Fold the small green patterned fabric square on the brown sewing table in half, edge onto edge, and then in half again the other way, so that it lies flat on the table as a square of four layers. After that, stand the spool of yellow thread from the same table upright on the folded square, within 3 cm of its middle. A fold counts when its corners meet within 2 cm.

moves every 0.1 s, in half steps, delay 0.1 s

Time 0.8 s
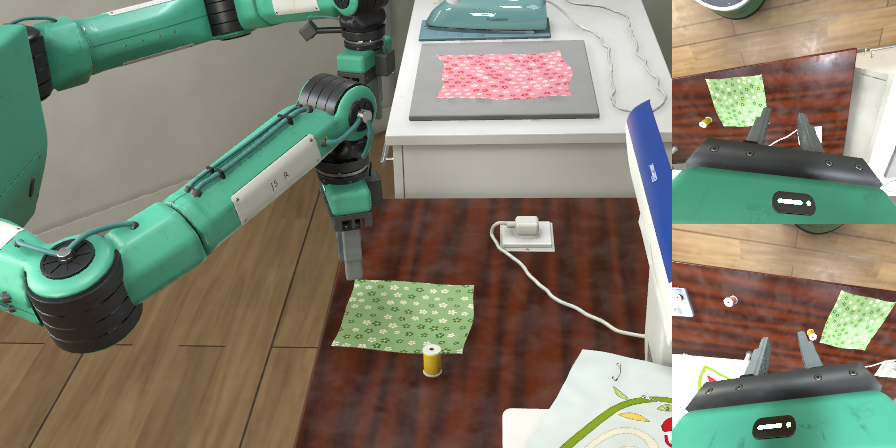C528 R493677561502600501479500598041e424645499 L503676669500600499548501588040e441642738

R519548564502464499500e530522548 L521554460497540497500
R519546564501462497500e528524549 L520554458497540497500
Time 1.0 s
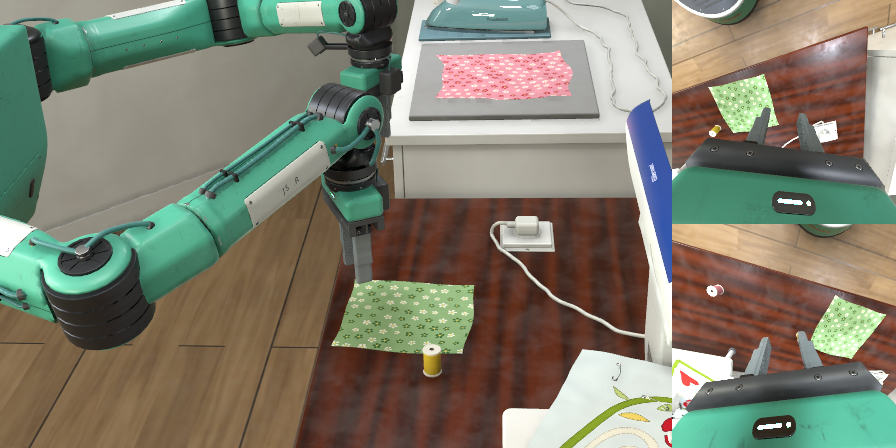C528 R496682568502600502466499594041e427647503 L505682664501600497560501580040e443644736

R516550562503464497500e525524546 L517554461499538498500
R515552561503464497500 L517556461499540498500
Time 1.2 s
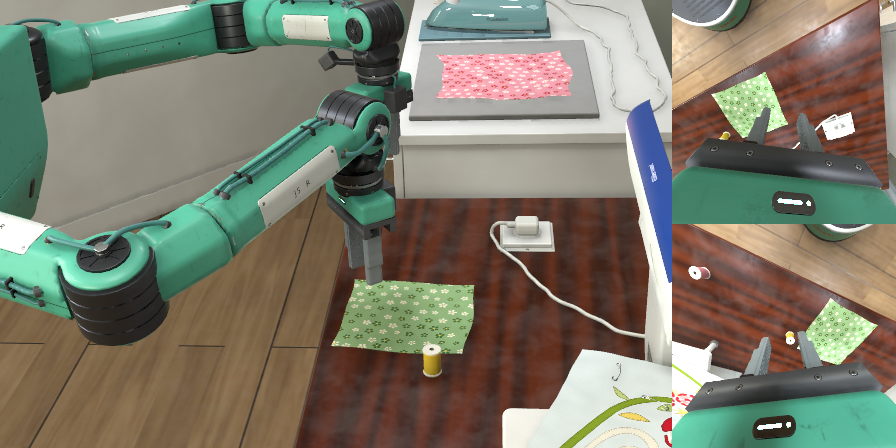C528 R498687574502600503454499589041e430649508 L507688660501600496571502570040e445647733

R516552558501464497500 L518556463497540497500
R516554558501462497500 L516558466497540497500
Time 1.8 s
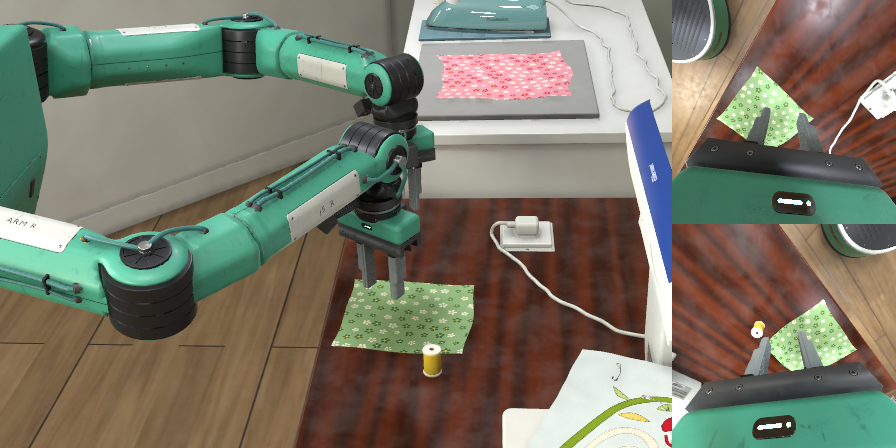C528 R504705592502600506423498564041e436657522 L513707649501600494594501533040e449656723

R511568543501464497500 L510564477497540497500
R509568539503462497500 L509564479497540497500
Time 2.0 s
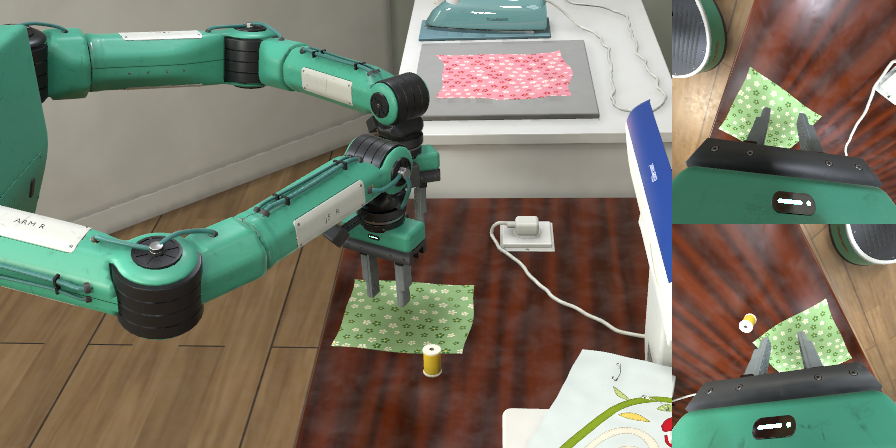C528 R505712597503600506415499553041e437660527 L514714647500600494598501519040e450659720

R505568530503462497500 L507562484497538497500
R504564520501464497500 L504558488499538498500
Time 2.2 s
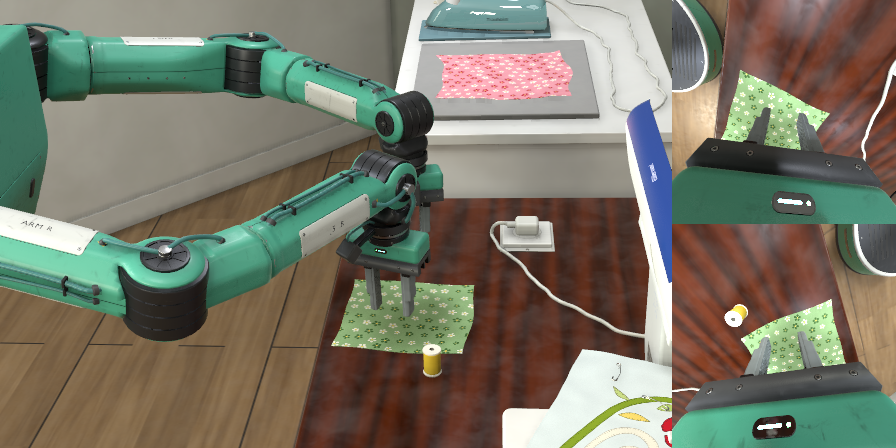C528 R506720601502600507409499541041e438664531 L515721645499600492600501504040e450662718

R502554510501470497500 L500546494499534498500
R500536504501476497500 L499530496499528498500
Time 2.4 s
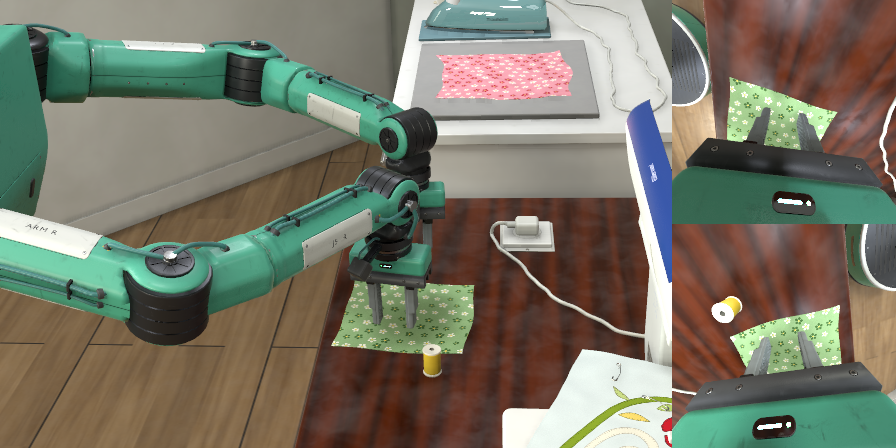C528 R507725603502600508405499531041e438667534 L515726644499600492600501494040e451665716

R498518501502484499500 L497516499499516498500
R498504501 L497504497499506498500
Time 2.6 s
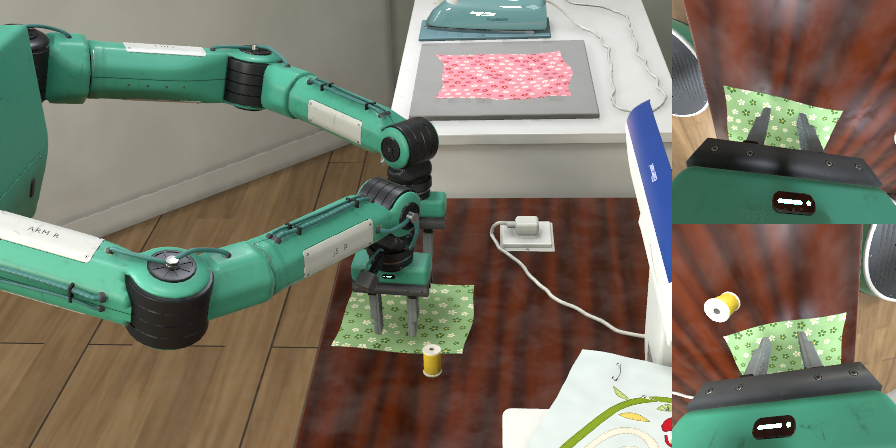C528 R507730604502600508402500521041e437669535 L516730644498600492598500482040e450667715

hold
hold
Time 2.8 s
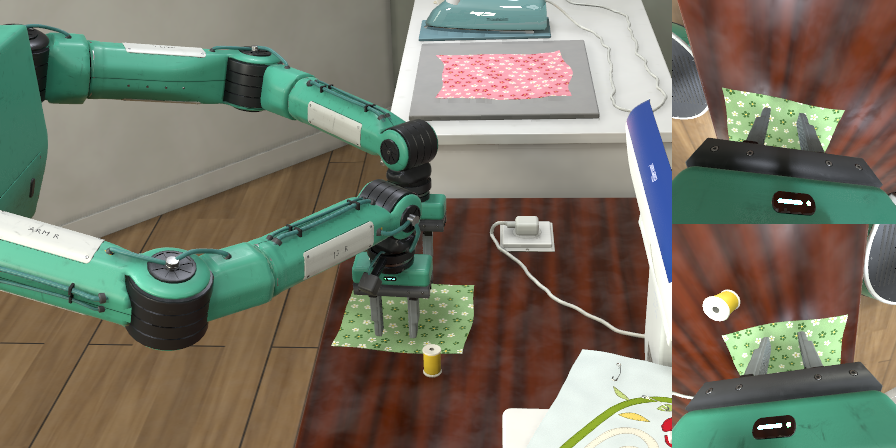C528 R507731604501600509402500519041e437670536 L515730643499600492598500480040e450667715

L498498501500500500500
hold
hold
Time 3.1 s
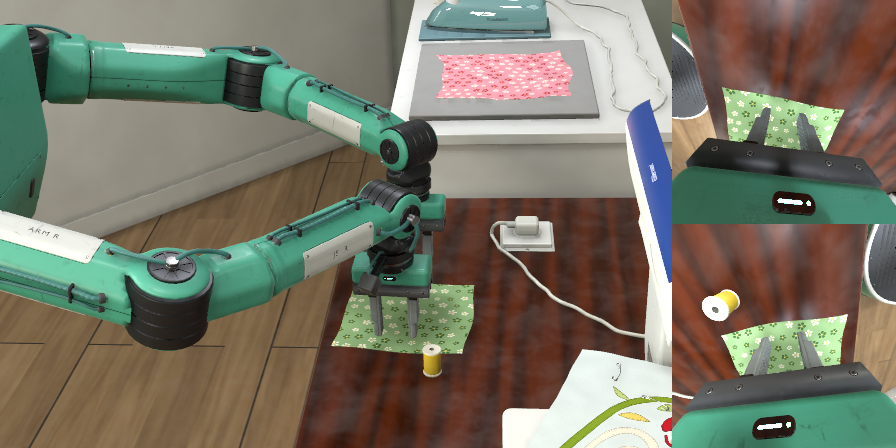C528 R507731604501600509402500519041e437670536 L515730643499600492598500480040e450667715

R495496498
hold
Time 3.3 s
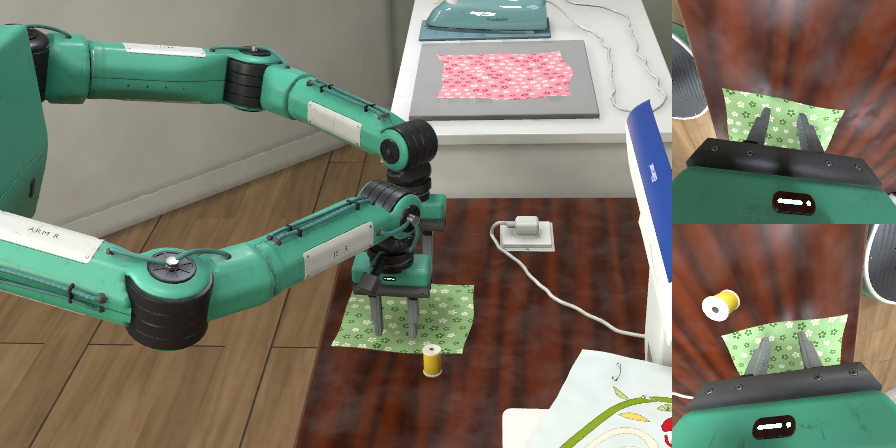C528 R507731604501600509402500520041e437670536 L515731644499600491598500480040e450667715

hold
hold
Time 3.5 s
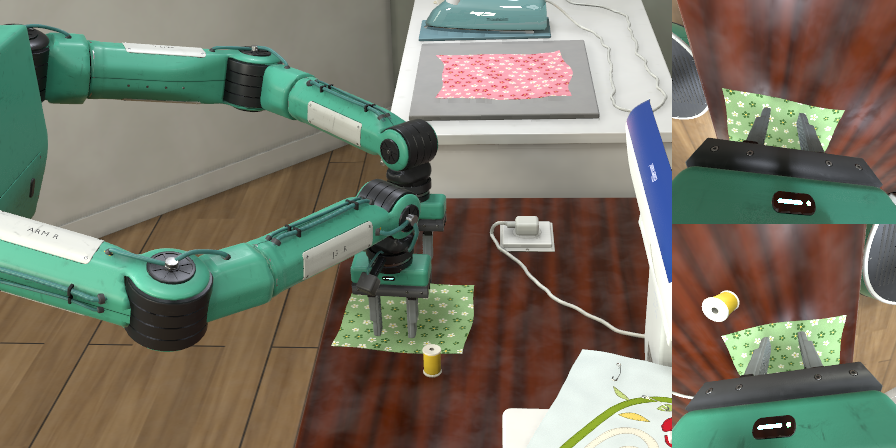C528 R507730604501600509402500520041e437670535 L515731644499600491598500480040e450667715

R500500500 L497500499
R504510500499496498500 L498510501500496500500
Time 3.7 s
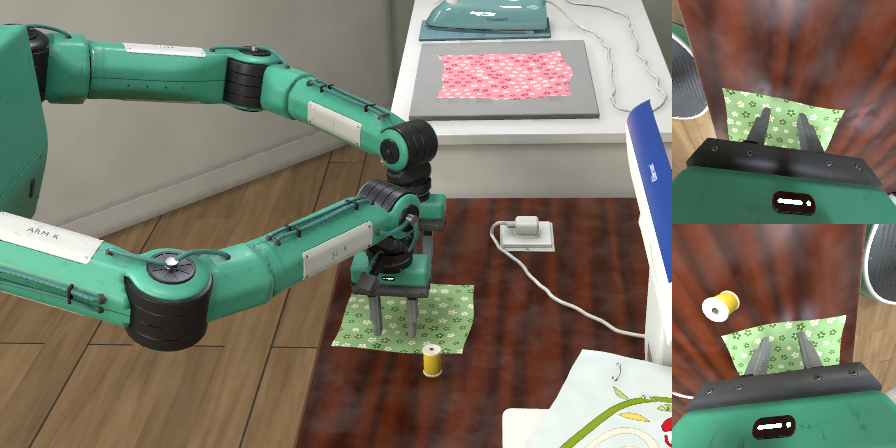C528 R507730604501600509402500520041e437670535 L515731644499600491598500480040e450667715

R507522502499494498500 L499522503500494500500
R504530500 L499530503
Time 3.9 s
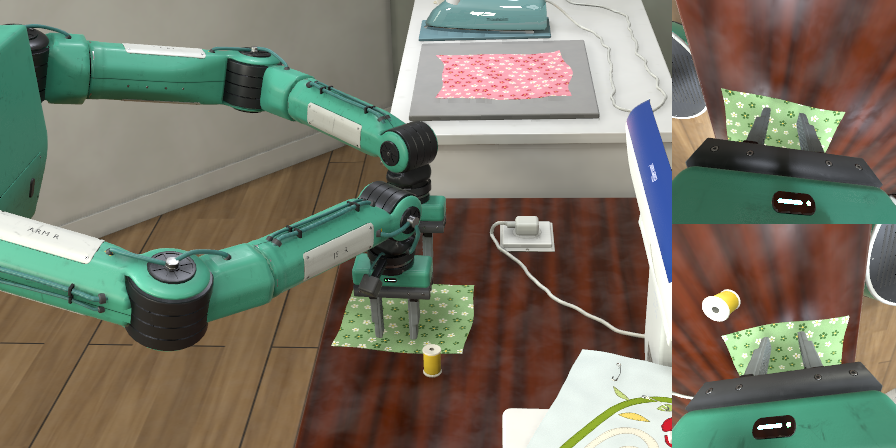C528 R507731604502600509402500519041e437670536 L515731644499600491598500481040e450668715

R500528500500498500500 L498528501500498500500
R497520499 L497518499
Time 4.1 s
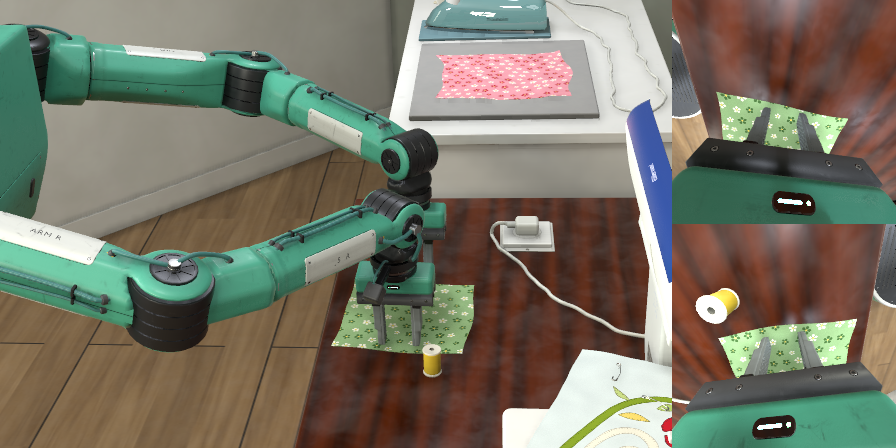C528 R508735604502600508401500517041e437672537 L515736644499600491599500483040e450669715

L499510498
R497512499 L499510498
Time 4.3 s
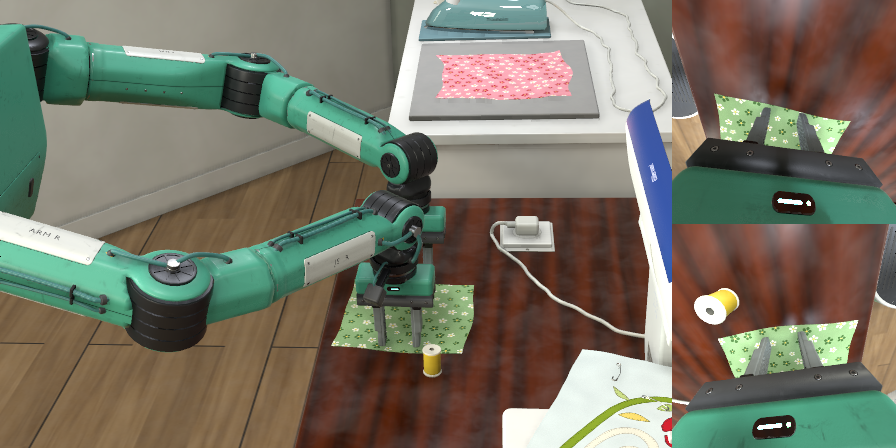C528 R508735604502600509401500516041e437672538 L515736644499600491599500484039e450670714

R497510499500500500495 L499510498500500500495
hold
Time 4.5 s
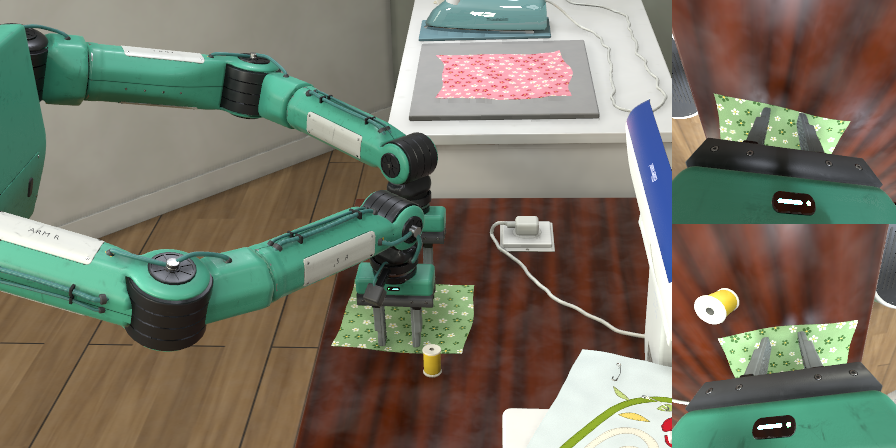C528 R508735604502600508401500516041e437672538 L515737644499600491599500484040e450671714

R497508499500500500490 L497510499500500500493
R499506498 L498506501
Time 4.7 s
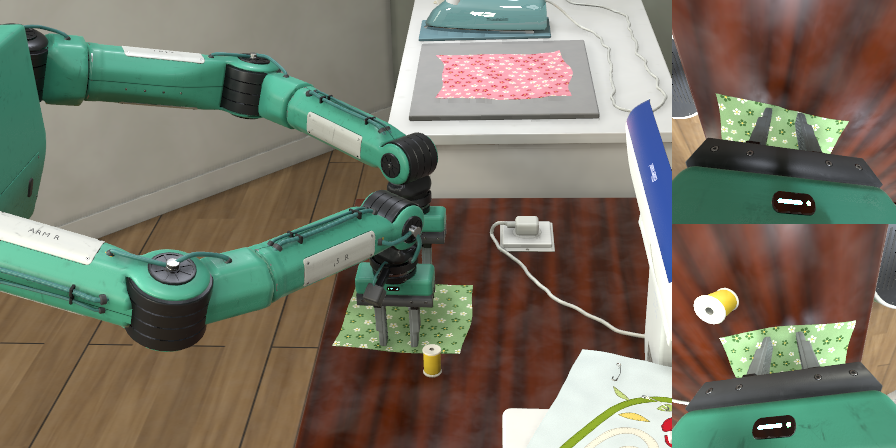C528 R508735604502600508401500516031e437672538 L515737644499600491599500484030e450671714

R499506498500500500494 L498506501500500500495
hold
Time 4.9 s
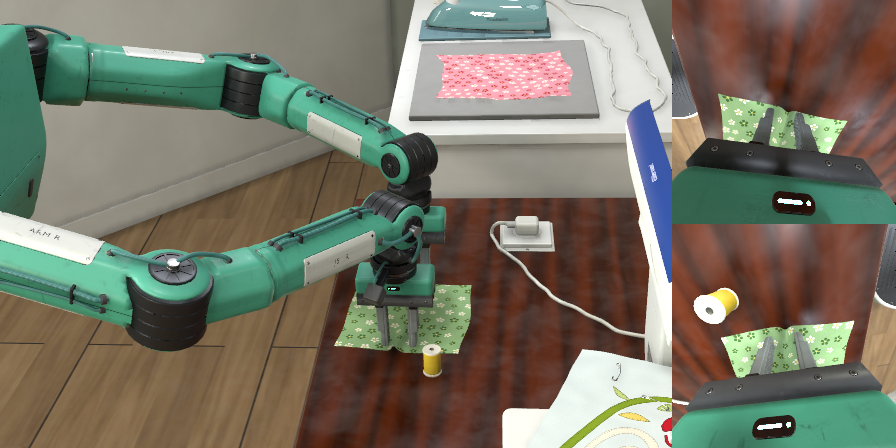C528 R508735604502600508401500516025e437672538 L516737644499600492599500484025e450671714

R497506499500500500495 L497506499500500500495
hold
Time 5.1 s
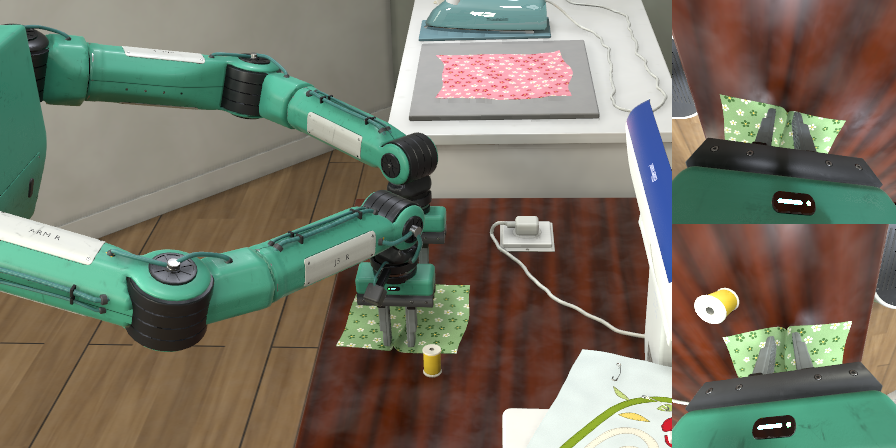C528 R508735604502600508401500516020e437672538 L516737644499600492599500484020e450671714

R497504499500500500495 L497506499500500500495
hold
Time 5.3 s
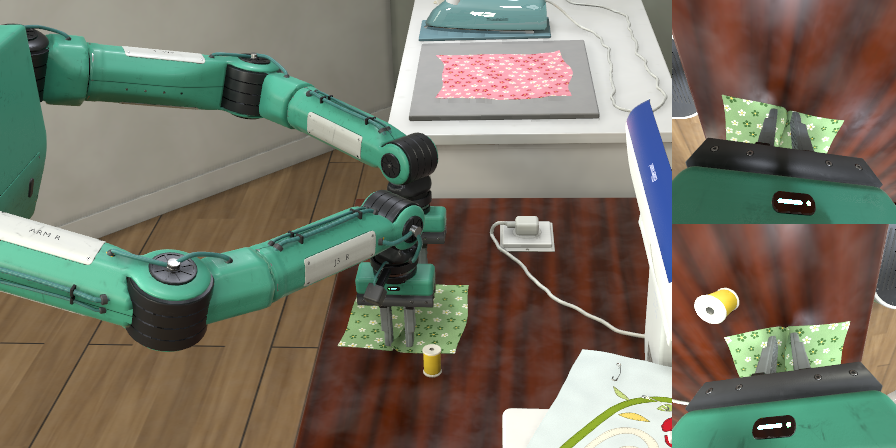C528 R508735604502600508401500516015e437672538 L516737644499600492599500484015e450671714

R497506499500500500495 L498506501500500500495
hold
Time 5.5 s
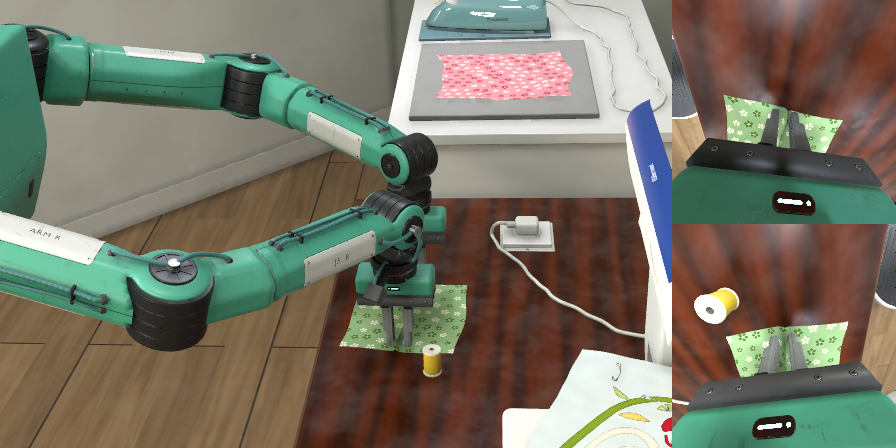C528 R508735604502600508401500516011e437672538 L516737644499600492599500484010e450670714

R497504499500502500497 L498504501498500501497
R497506499 L498506501
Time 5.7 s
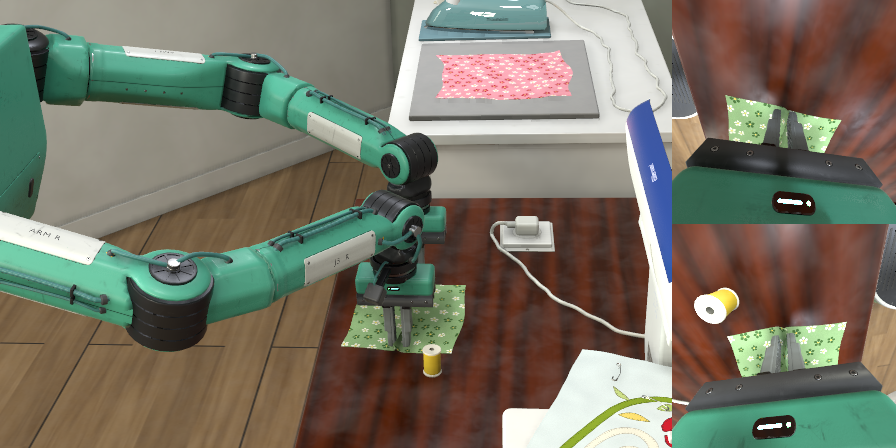C528 R508735604502600508401500516006e437672538 L516736644499600492599500484006e450670714

R499506498500500500495 L497508499500500500495
L496506500
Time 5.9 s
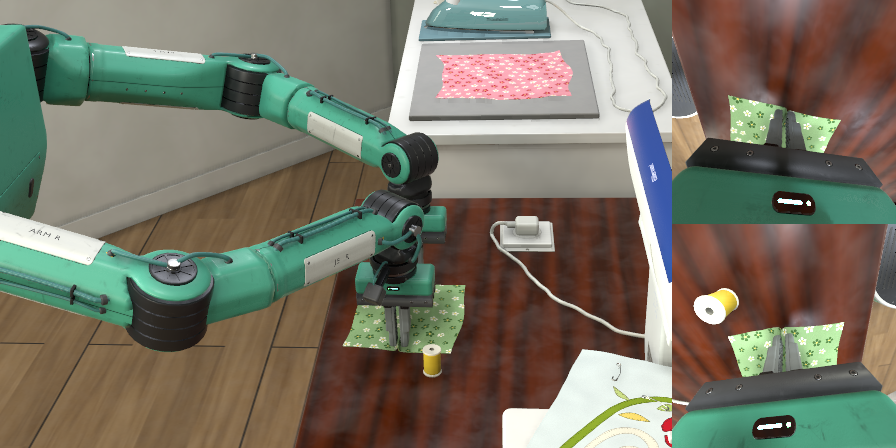C528 R508735604502600508401500517002e437672538 L516736644499600491599500484002e450671714

hold
L498506501
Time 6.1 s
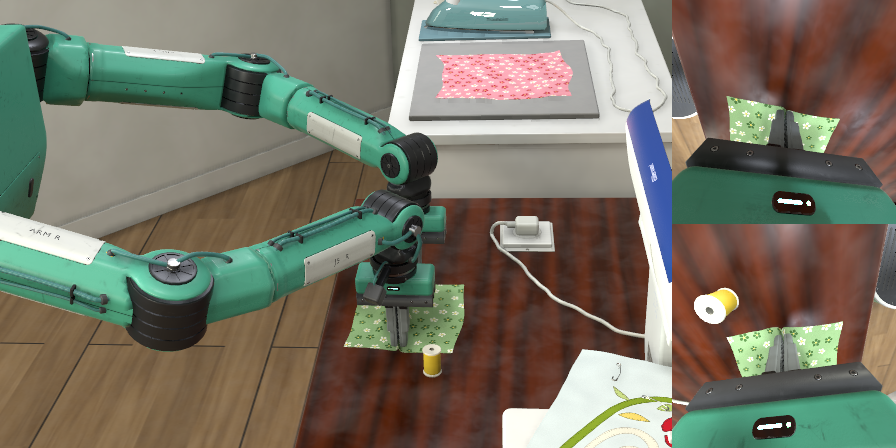C528 R508735604502600508401500516002e437672538 L515736644499600491599499484002e450671714

L498508501
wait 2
R497492499503502501500 L497488497501502502500
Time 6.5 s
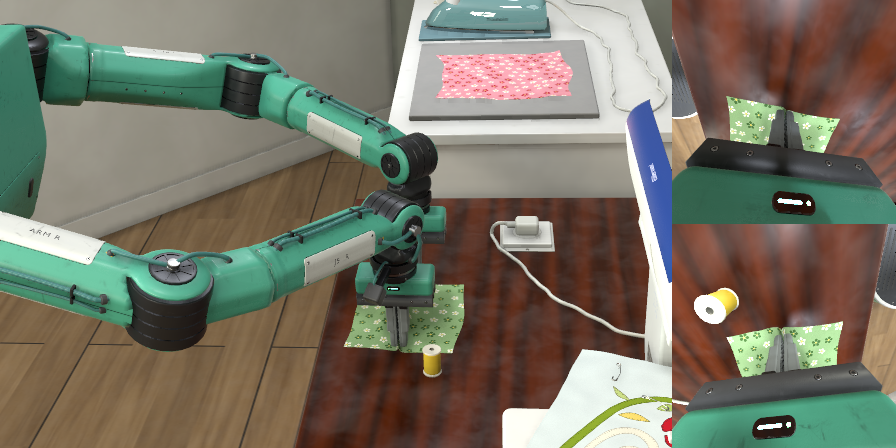C528 R508735604502600508401500516002e437672538 L516737644499600491599499484002e450671714

R496474500503504501500 L495466498501504502500
R491448504 L489438500
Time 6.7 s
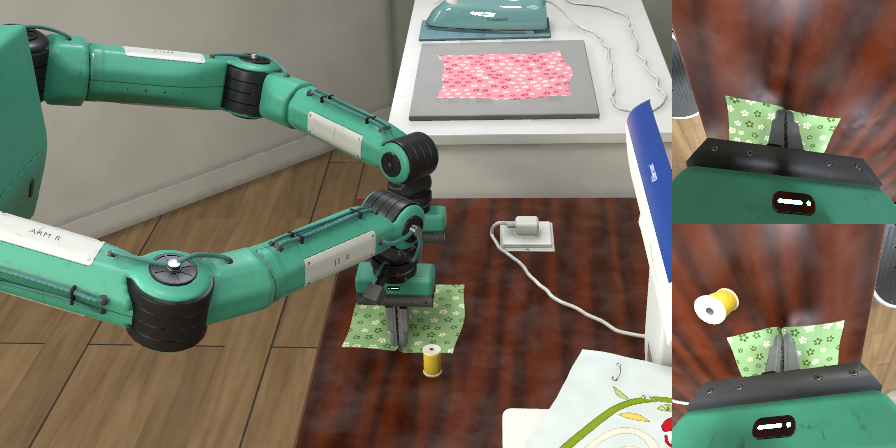C528 R508735604501600508401500517002e437672538 L515736644498600492599500483002e450670714

R481426507 L479422506
R467416513 L467414513
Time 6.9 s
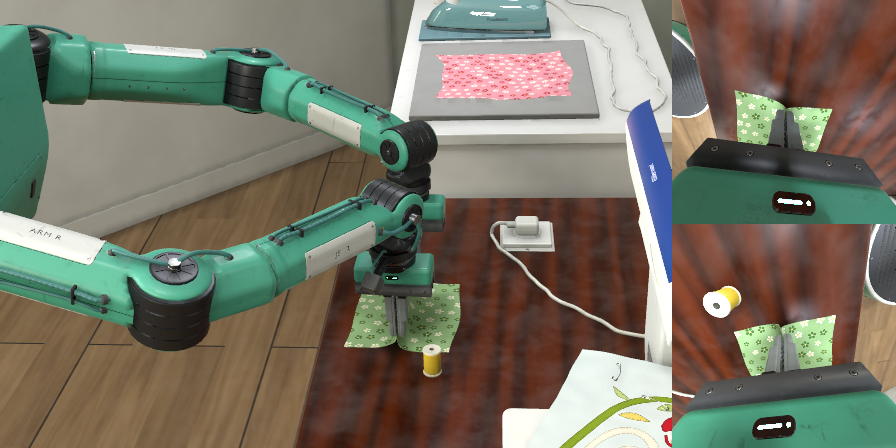C528 R508728605501600509402500518002e437670536 L514729644498600492598500482002e450668715

R454416520500498500500 L454418520e489466543
R442428527e503470486 L439428526e482468552
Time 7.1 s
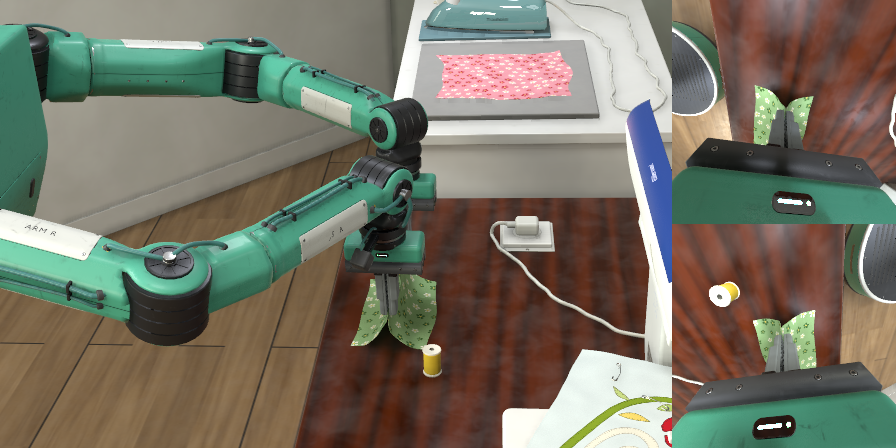C528 R505722606502600509402500518002e438667534 L512722645499600492598500482002e449665719

R433440531501498502500 L429440532501498502500
R423458535501496502500 L420456536501496502500
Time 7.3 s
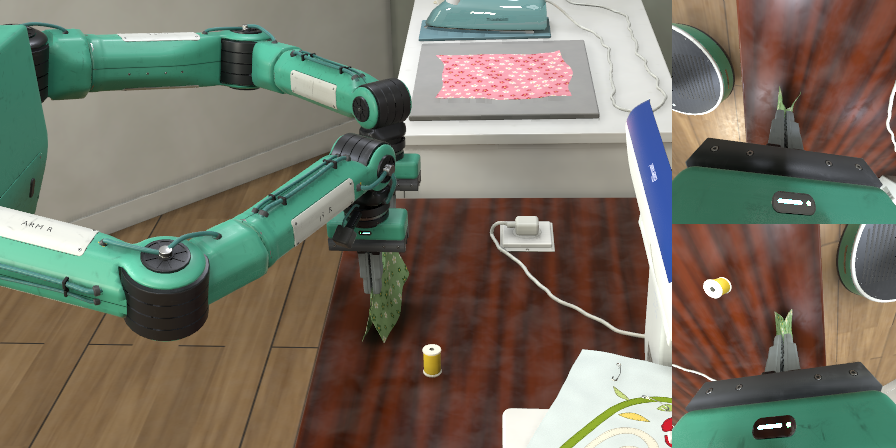C528 R498713609502600509402501517002e438664532 L504713649499600492598500482002e447661725

R418472537 L414474538
R417494539501496502500 L410496540500498500500
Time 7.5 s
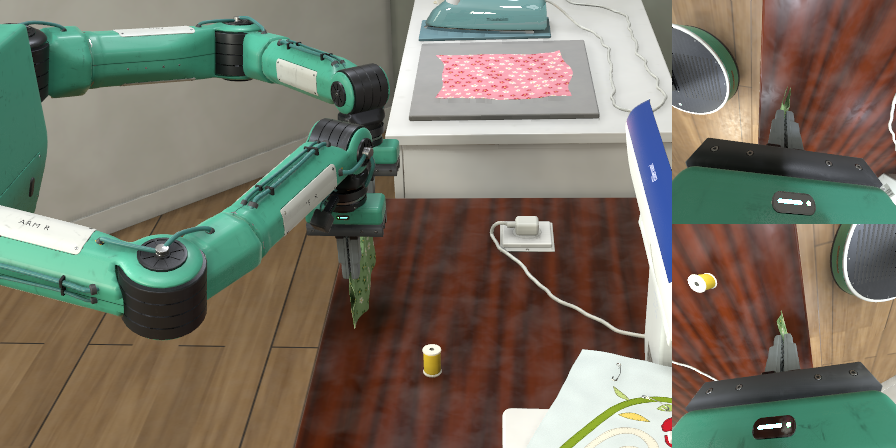C528 R490709613502600509401500516002e437663530 L496709653499600492599500484002e444659732

R419516539 L412516539501496502500
R425542534499496503500 L421540535
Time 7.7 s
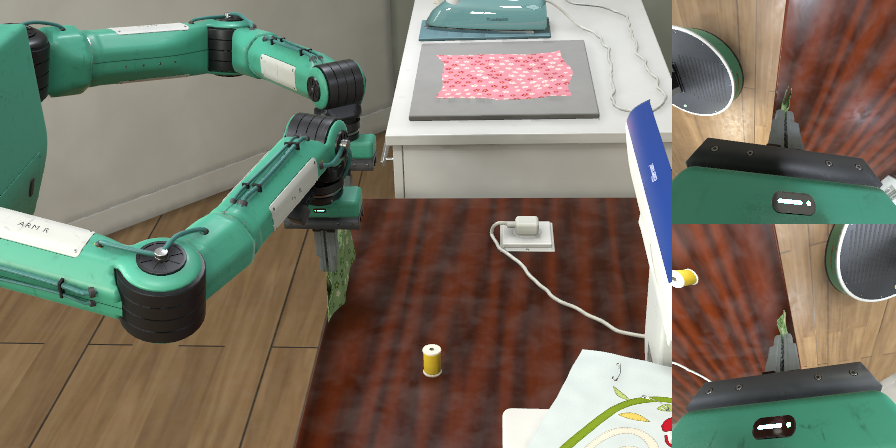C528 R484708616502600509401500515002e437663530 L489708656499600492599499484002e439660739

R436560528e494534507 L434560528499496503500e460518541
R456574520500498500500e491538506 L452574519
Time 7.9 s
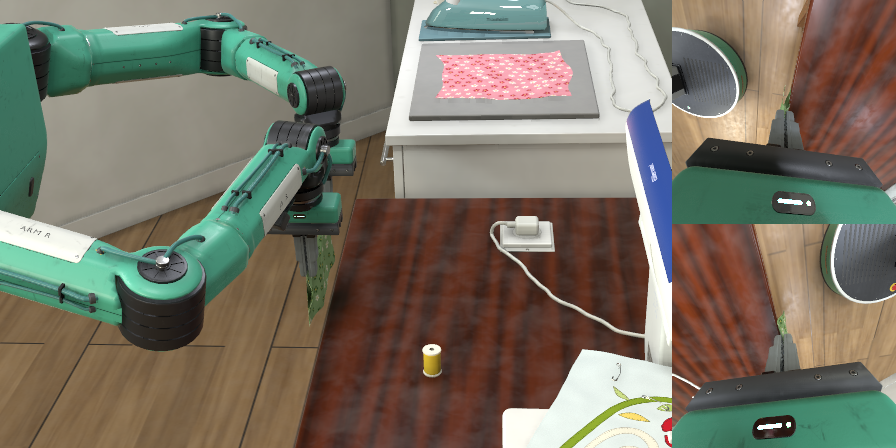C528 R476712620501600509401500514002e437667530 L481712660499600492599500486002e434661745

R470578512e489542504 L468578512500498500500
R484562504e491534504 L483562505
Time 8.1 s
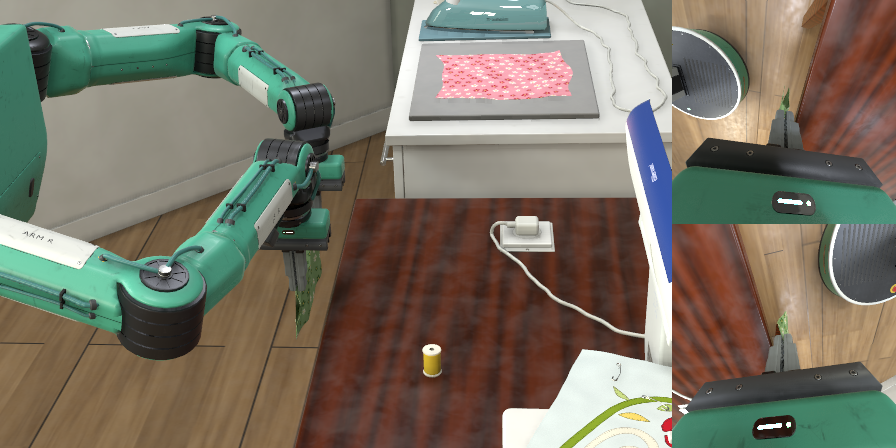C528 R471720623501600509401500513002e436670531 L476720663498600491599500487002e431663749

R492540501 L492540501
R496518500 L496518500
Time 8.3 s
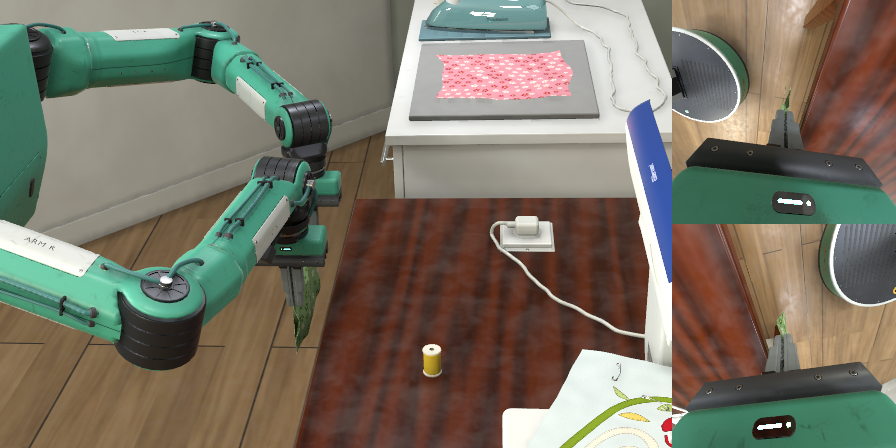C528 R469728624501600509401500513002e435674531 L474728663498600491599501487002e429666749

hold
L499498498
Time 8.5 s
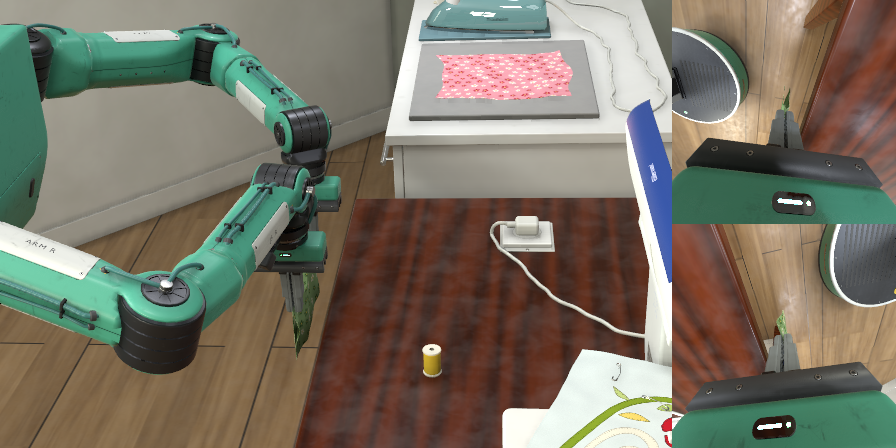C528 R469729624501600509401500513002e434675531 L474730663498600491599500487002e429667750

hold
hold
hold
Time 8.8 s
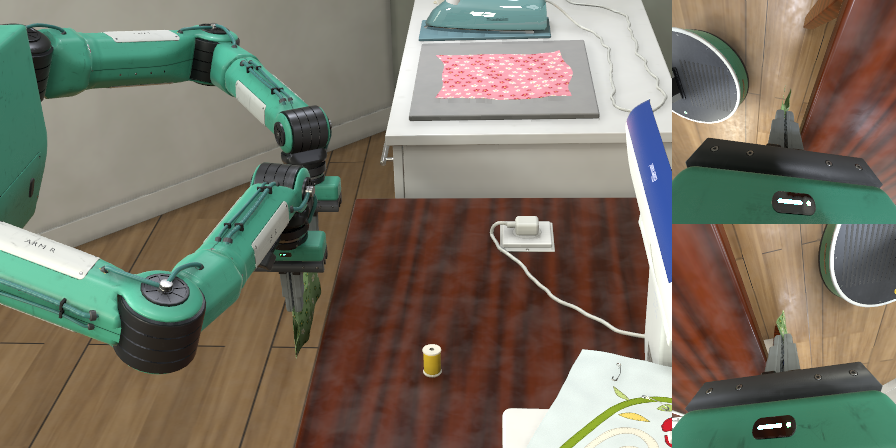C528 R469729624501600509401500513002e434675531 L474730663498600491599500487002e429667749

hold
L497496497
hold
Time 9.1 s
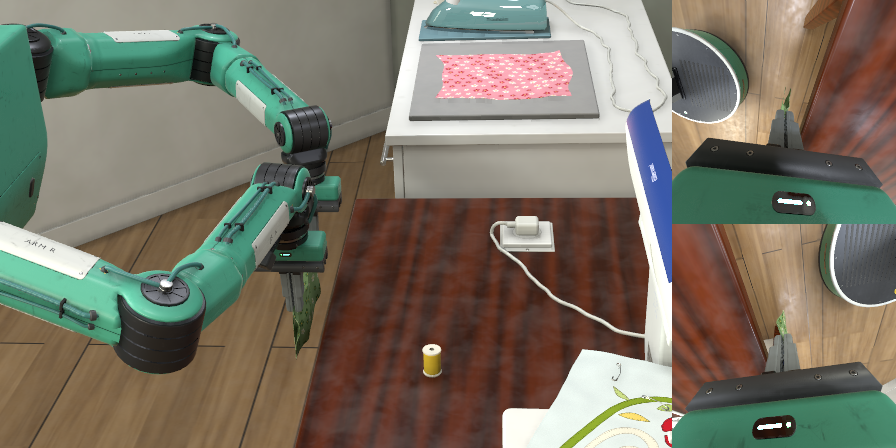C528 R469729624501600509401500513002e434675531 L474730663498600491599500487002e429667749

hold
hold
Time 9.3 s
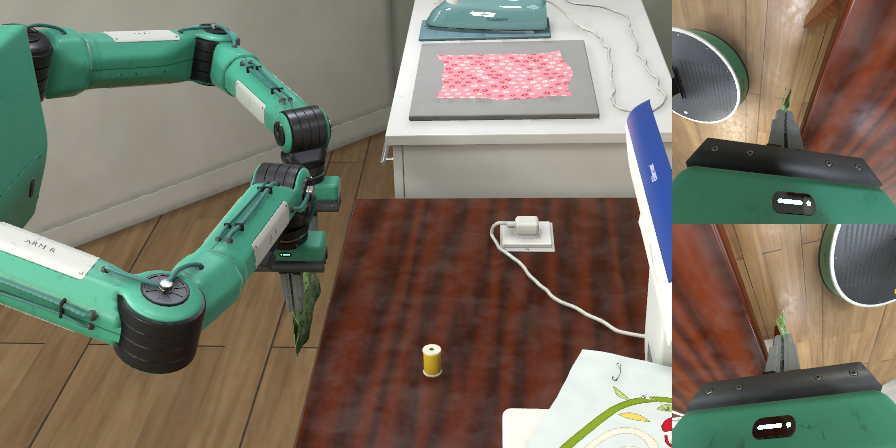C528 R469729624501600509401500513002e434675531 L474729663498600491599500487002e429667749

hold
R519500495 L522500496
R540502493500504500500 L548502492500504500500
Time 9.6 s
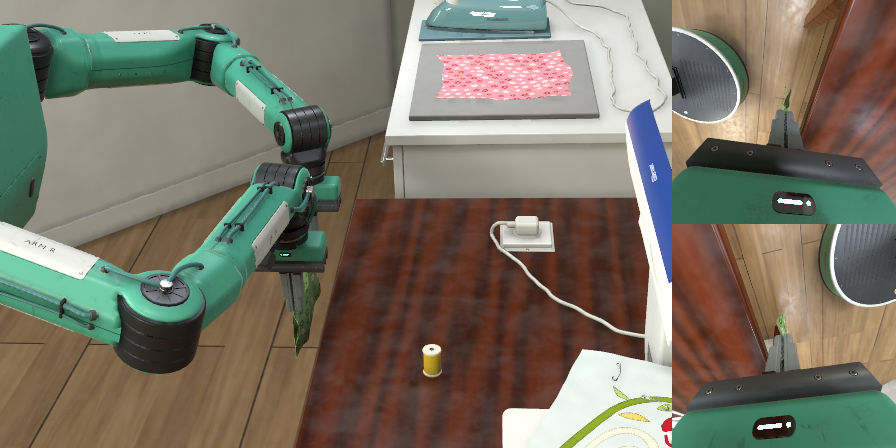C528 R469729624501600509401500513002e434675531 L474729663498600491599500487002e429667749

R548504490501518502500 L571502485501518502500
R541506490501530502500 L583504480501532502500
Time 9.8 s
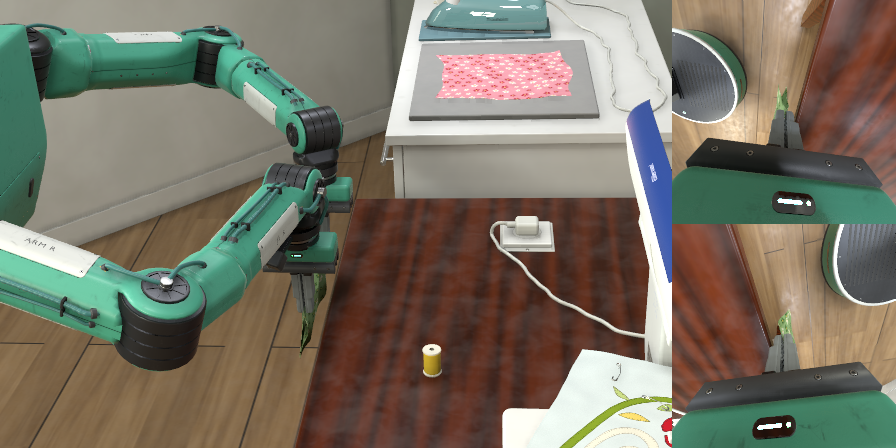C528 R474730623501600509401500516002e435675532 L480730662498600491599501485002e431667747

R534504489501536502500 L583502476501538502500
R528504489501538504500 L578504474500538500500
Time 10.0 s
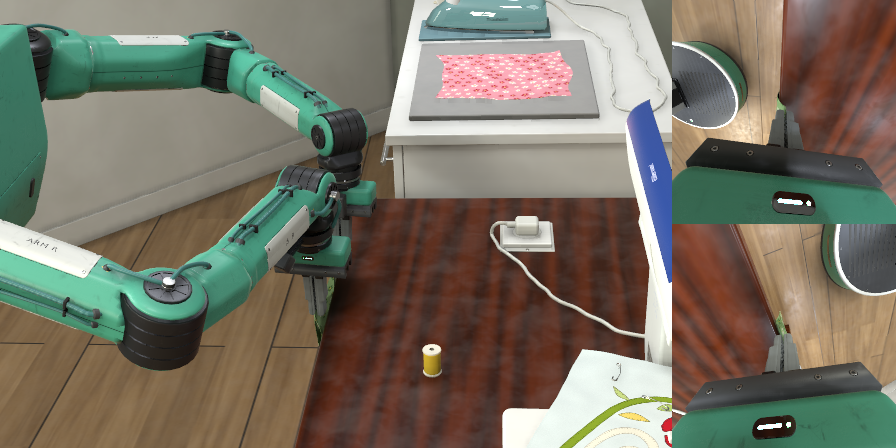C528 R479731622501600509404498527002e435675533 L490731660495600492596503472002e436668741

R523504489501540504500 L571504468500538500500
R519506488501540502500 L568504465503538501500e546496421
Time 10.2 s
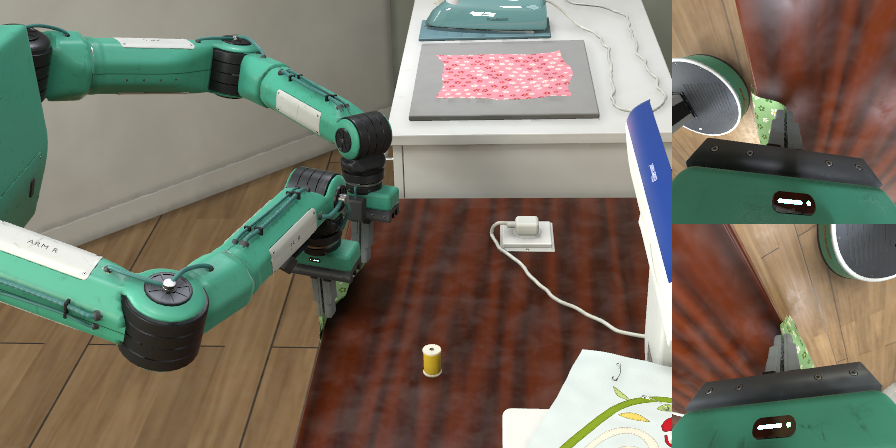C528 R481731621501600509407497537002e435676534 L496731658493600493593503462002e440668735

R515504488503538501500 L562502461503540501500e545492418
R510504487503538503500 L555504459503540501500e540492417
